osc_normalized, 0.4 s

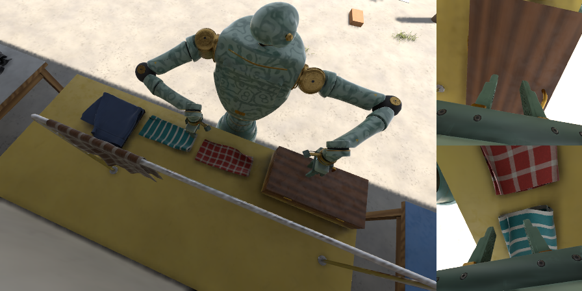R 330 -188 94, 0 1 -100, 100 -1 0, 50. L 350 410 211, 13 0 -99, -99 1 -13, 39. Base. Camera 772 62 1073, -39 -10 -92, -38 92 6

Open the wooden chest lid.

[0.000, 0.002, 0.000, 0.000, 0.000, 0.000, 0.10, 0.000, 0.000, 0.000, 0.000, 0.000, 0.000, 0.29, 0.008, 0.329, -0.005]
